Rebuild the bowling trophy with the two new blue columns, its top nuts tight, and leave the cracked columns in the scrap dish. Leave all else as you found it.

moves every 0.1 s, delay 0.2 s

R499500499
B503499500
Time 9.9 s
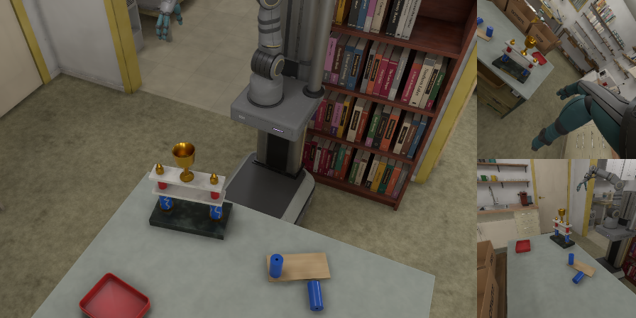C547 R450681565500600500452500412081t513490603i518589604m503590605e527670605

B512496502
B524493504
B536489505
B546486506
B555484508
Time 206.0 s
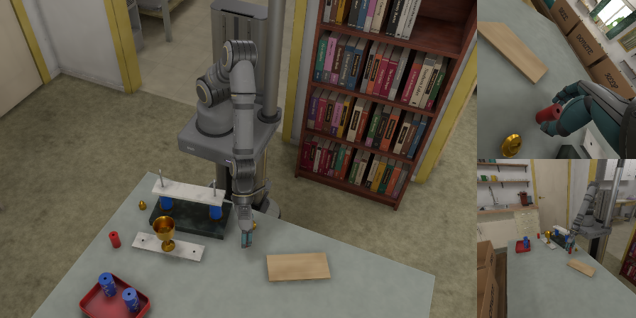C547 R508778436500600500499500400040t513513604i518565605m503566605e503673515

hold
Rt500503500i500498500m500497500
Rt500505500i500495500m500495500
R499499500
Rt500504500i500496500m500495500
Rt500503500i500496500m500495500
Rt500503500i500496500m500495500
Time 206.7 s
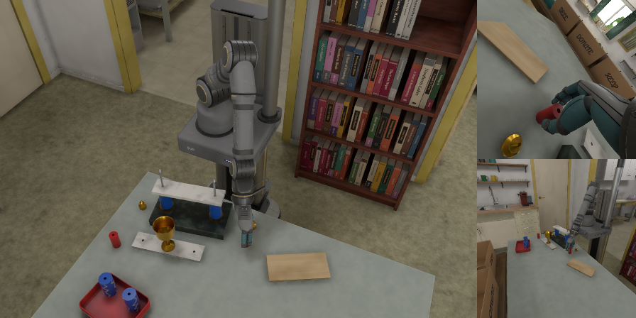C547 R508778436500600500499500400032t513517604i517561605m503562605e503673515

Rt500503500i500496500m500495500
Rt500503500i500496500m500495500
Rt500503500i500496500m500495500
Rt500499500i500496500m501500500
Ri500496500m500501500
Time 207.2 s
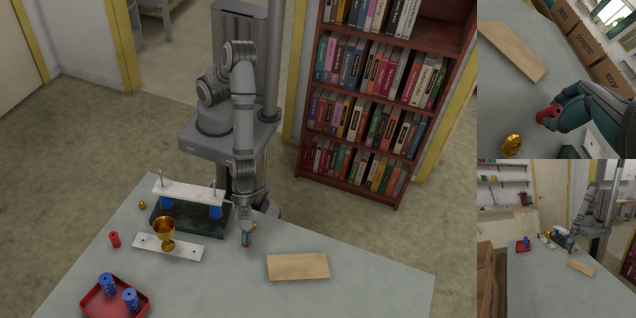C547 R508778436500600500499500400022t513521604i517555605m503555605e503673515

Rt500503500i500499500m500498500
Rt500509498i500498499m500496499
Rt501510498i500498499
R499498500t500508499
R499491500t500508499i500496499
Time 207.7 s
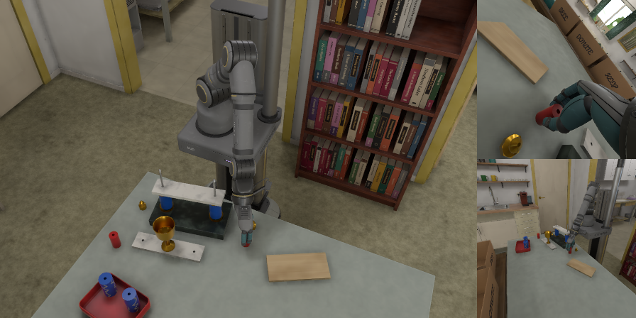C547 R508778436500600500499500400020t513521604i518553605m503554606e503673515

R499480501t500509498i500495498m500496498
R497465502500501500500
R495452504500502500500t501511497i500494498m500494498
R492443507500504500500
R488439510500505500500i499494499
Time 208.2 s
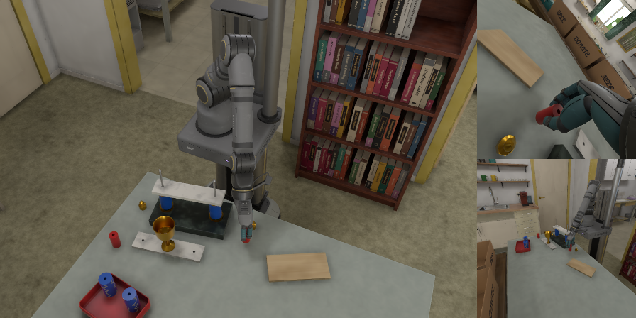C547 R508770436500600500499500400019t513522604i518553605m503554605e502670518

R483439514500506500500t501512497i499493498m500494498
R479441518500506500500t501514497i499492498m500493498
R475445522501506500500
R471449524501507500500t500514496e422496530
R468449524501508501500e423505529
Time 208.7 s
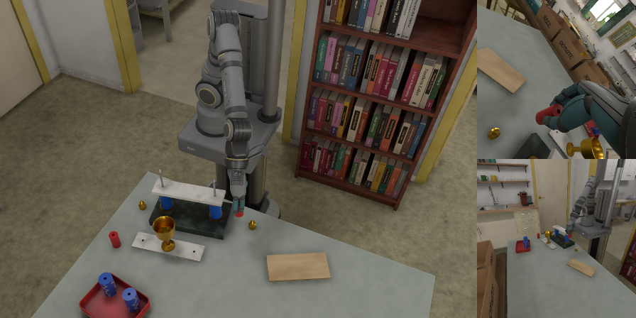C547 R502744442500600499491499400018t513522605i517553605m503553606e492662536

R468449524500508501500e435511529
R471453522499507501500
R476462520499506500500
R482479515500505500500
R487495510
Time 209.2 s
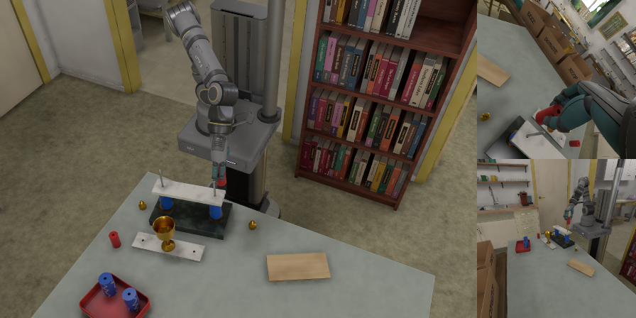C547 R489723453500600500481500402018t513522604i517553605m503553606e462663549

R493509505
R496515502
R499513501
hold
hold
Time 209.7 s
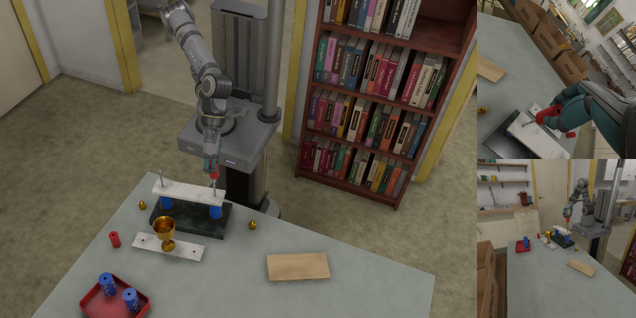C547 R485723456500600500477500403018t513522604i517553605m503553606e457665554

hold
R499502499500500502500
R500504499500500503500
R500506499
R500506500
R499506500
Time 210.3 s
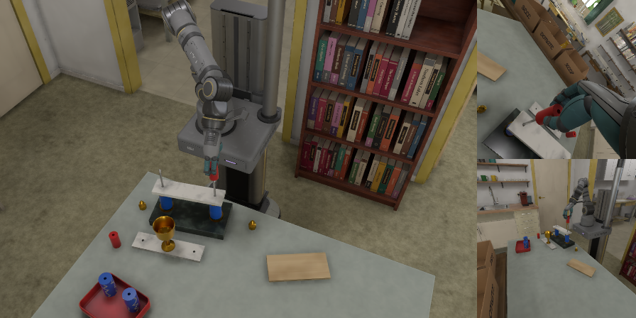C547 R485725456498600500477500403018t513522604i517553605m503553606e459665554

R499506500
hold
hold
hold
R499502499
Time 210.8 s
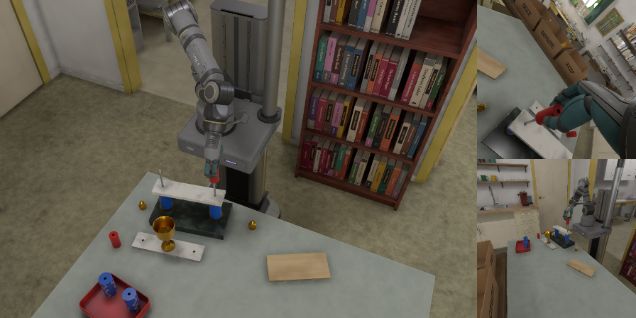C547 R485727456498600500477499403018t513522604i517553605m503553606e460664553

R499505499
R499511499e501499497
R499516500e503498496
R500523500e507497495
R499528500e512496494
R499531500e515495492
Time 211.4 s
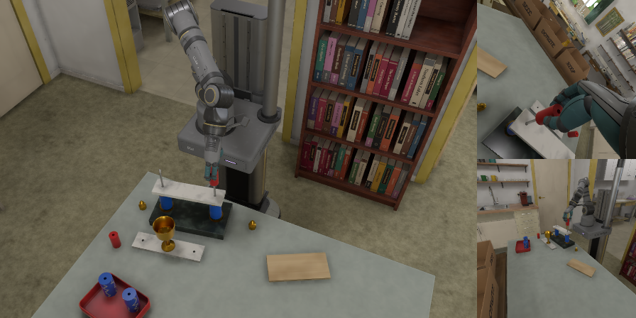C547 R485731456498600500477499403018t513522604i517553605m503553606e460664553

R499529500t499514496m501493497e516495491
R499524500e514496492
R499517500e511497494
Re506499496
R499503500
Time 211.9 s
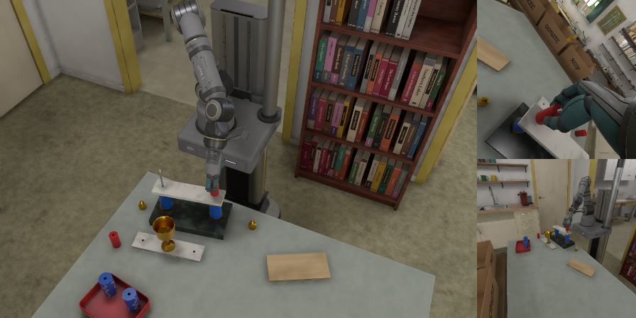C547 R485743456498600500477500403018t513522604i517553605m503554606e466662549

hold
hold
hold
Re507499501
Re513498502
Re516497502
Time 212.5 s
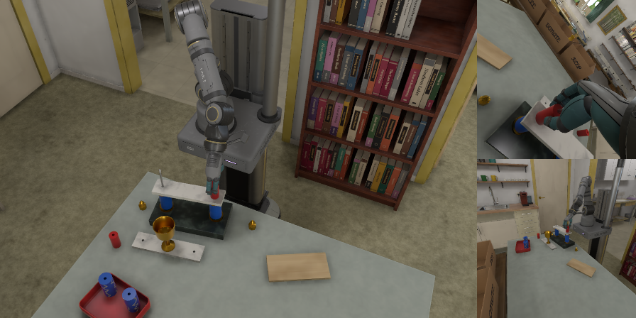C547 R485745456498600500477499403018t512522604i517553605m503554606e468661548

Re515498502
Re514498502
hold
Re511499501
hold
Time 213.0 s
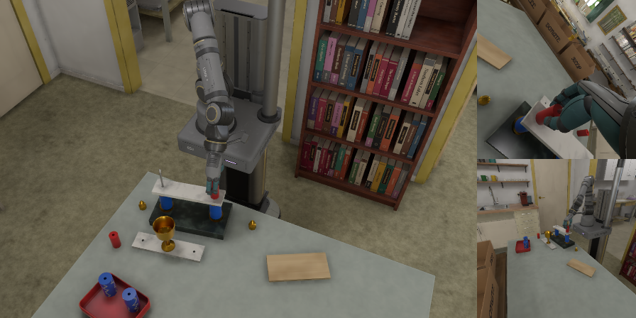C547 R485745456498600500477499403018t512522604i517553605m503554606e474660549

hold
hold
Rt501514497
hold
hold
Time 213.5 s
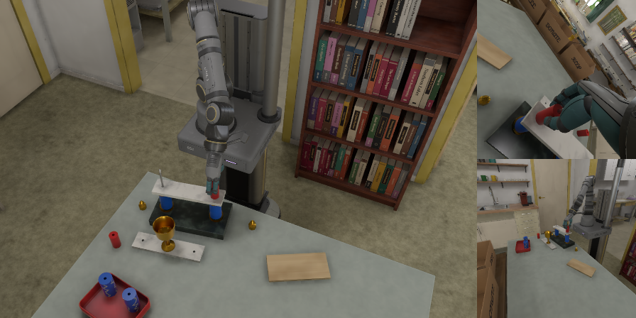C547 R485745456498600500477499403018t512522604i517553605m503554606e477660550

Rt501508498i500496499m500496498
R499501500t500501500i500499500m500499500
Rt500499500i500501500m500501500
R500498500t500499500i500502500m500502500
R500491500t500498500i500503500m500503500
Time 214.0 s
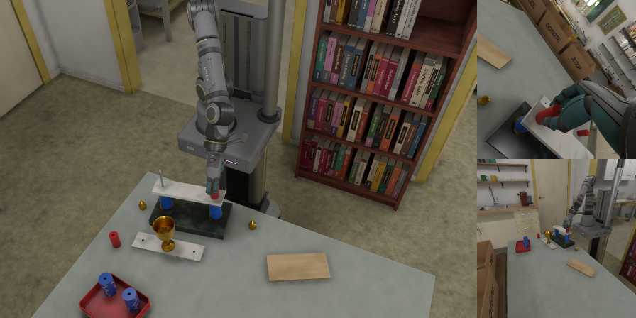C547 R485745456498600500477499403020t512521605i518553605m503554606e477660550

R500481499i500503500m500503500
R499467499t500493500i500508500m500509500
R498457499t500493499i500510500m500510499
R494459499500501500500m500507499
R488470497
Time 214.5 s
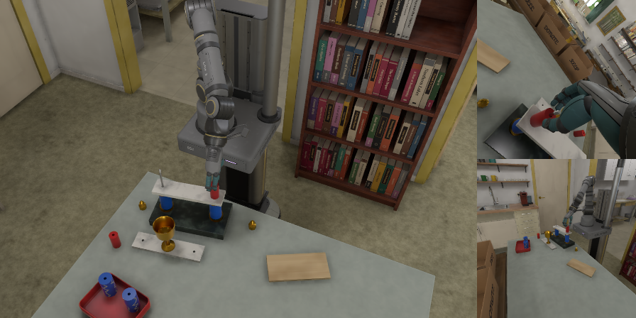C547 R485738456498600500477499403031t512517605i518559605m503561606e475660552

R477488494500502500500t500499500
R467503491500502500500
R457517488500503500500
R450525486500503500500
R447529485500503499500
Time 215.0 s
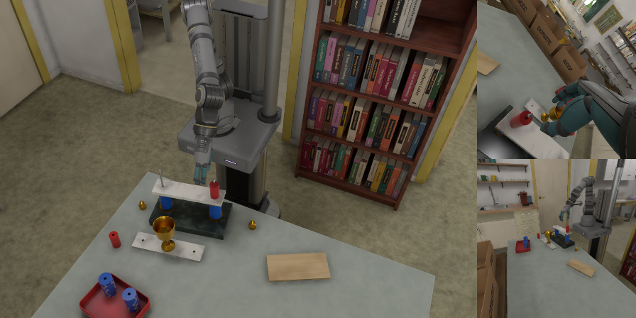C547 R477730454498600500475499403041t512512604i518566605m503566605e472661555

R446530486500504499500
R448528487
R451524487499503501500
R451523486499503501500
R448525486499504501500
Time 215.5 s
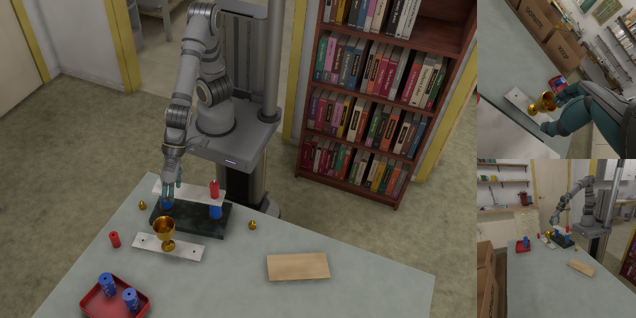C547 R455742448500600501470501405041t512512604i518566605m503566605e477660543

R445530485500504500500e493515451
R445531485499504499500e480518454
R445531485499503499500
R446529485499503499500
R448528486499503500500
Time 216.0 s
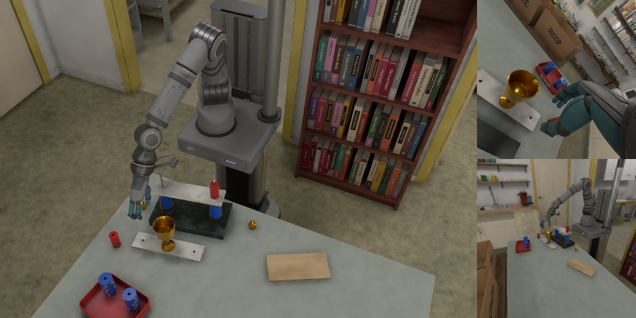C547 R431754442499600501464500407041t512512604i518566605m503566605e480665522

R452526487499503500500
R462523489499502500500
R475519492
R488514495500501500500
R495507498
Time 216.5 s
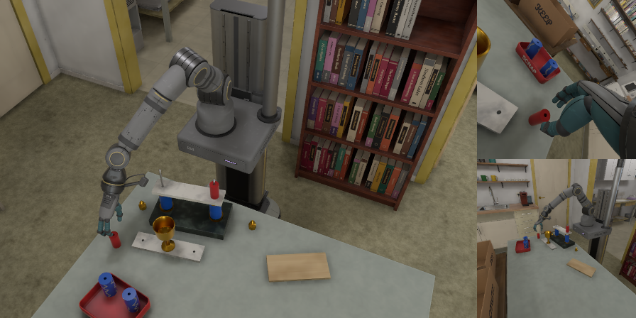C547 R410766437500600500461500408041t512512604i518566605m503566605e468676507

hold
hold
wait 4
R501499501
hold
hold
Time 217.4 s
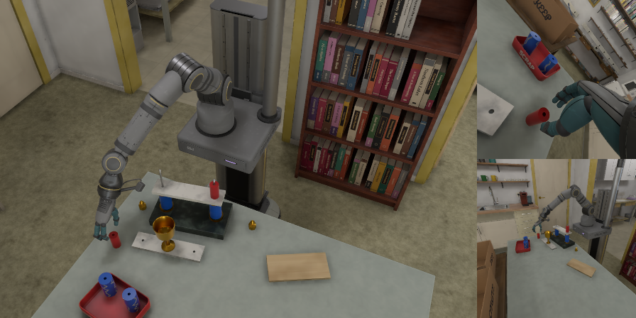C547 R408769436500600500460500408041t512512604i518566605m503566605e465679505

hold
R501505499
R502511499
R502517499
R500519500499500499500
R500518500
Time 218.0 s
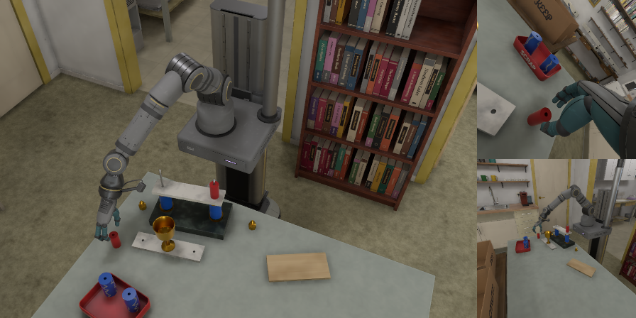C547 R409771436500600500460500408041t512512604i518566605m503566605e465679505

R499515500
R500510500
hold
hold
hold
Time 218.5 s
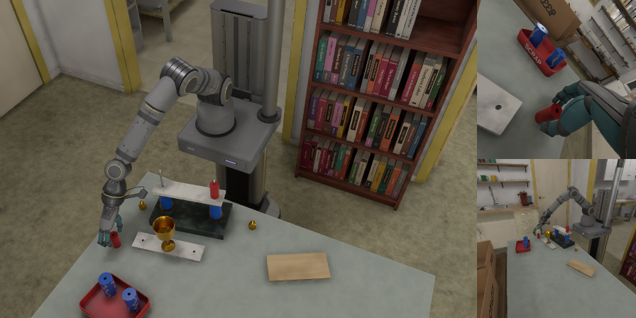C547 R409778436500600500460500408041t512512604i518566605m503566605e461682504

Rt500503500i500497500m500498500
Rt500506500i500495500m500495500
Ri500495500
Rt500505500i500495500m500495500
Rt500504500i500495500m500496500
Rt500504500i500495500m500496500
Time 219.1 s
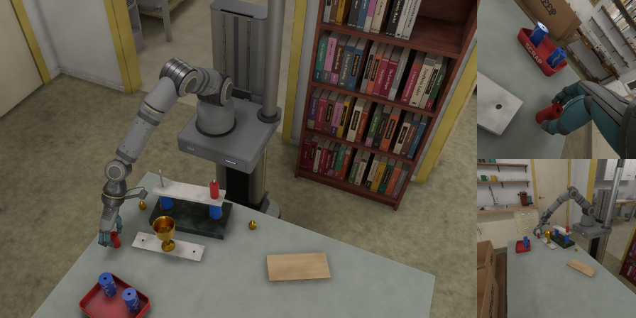C547 R409778436500600500460500408033t512517604i518562605m503562605e461682504

Rt500504500i500495500m500496500
Rt500504500i500495500m500496500
Rt500499500i500499500m500496500
Rt500499500m500495500
Rt501502499i500498499m501500500
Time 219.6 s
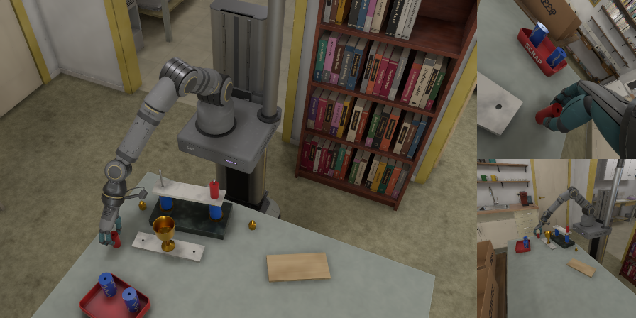C547 R409778436500600500460500408022t512521605i518556606m503556605e461682504

Rt501509499i500495499m500500499
Rt501513497i500492498m500499499
hold
R500498500m500497499
R500491500t501509498
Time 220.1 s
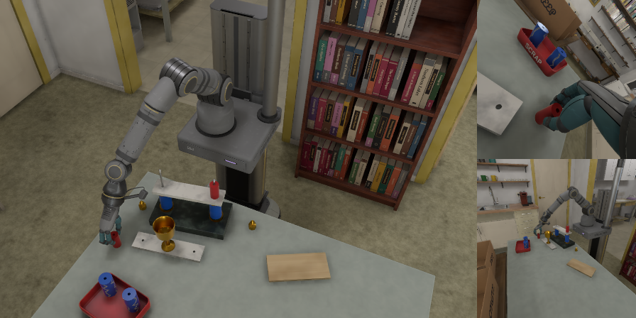C547 R409778436500600500460500408020t513522605i518555605m503555605e461682504

R501482501500499500500
R507472506500497500500
R515465513500494500500
R522458520500492500500
R527454524501491500500
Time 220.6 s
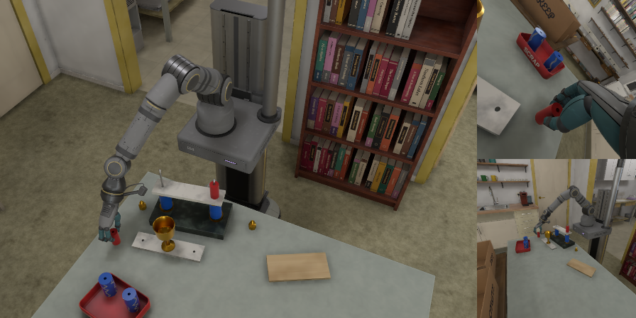C547 R410773436500600500461500408020t512522604i518555605m503555605e463680505

R529452526501490500500t501512497i499491497
R530451526501489500500t501513497i499490497m500496499
R530450526500489500500t501514497
R530450526500489499500t502514496
R530451526501489499500
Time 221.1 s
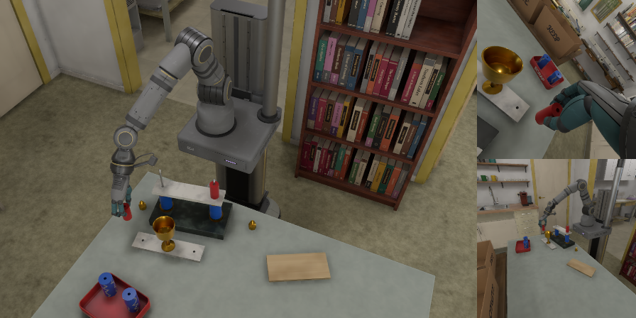C547 R422753446500600500474500403020t512522604i518554605m503554605e472667521

R529451527501489499500
R529451527501489500500
R529451526501490500500
R527457523501491500500
R523466519501492500500
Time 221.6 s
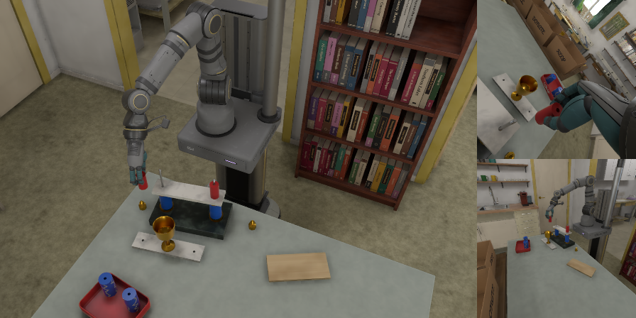C547 R435731458500600499490499400019t512523604i518554605m503554605e478660545

R517483515500494499500e500503525
R511499510500495499500e498503516
R506511505
R502515502
R500512500
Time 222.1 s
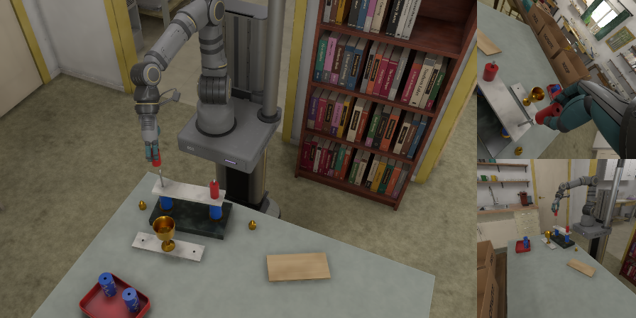C547 R445719466500600499502499400019t512523604i518554605m503554605e479661560

hold
hold
hold
hold
hold
hold
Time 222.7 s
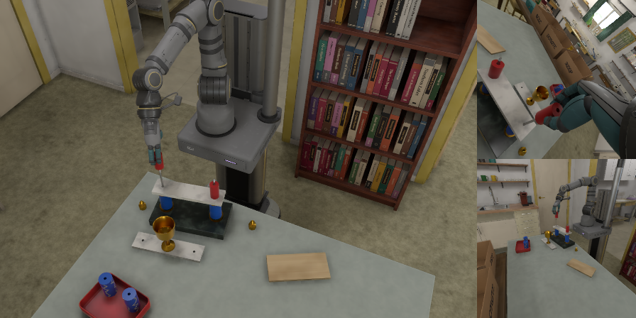C547 R445724467500600500503500400019t512523604i518554605m503554605e479661560

R498500499
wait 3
R500502500
R500505500499500500500
R499507500
R499507500
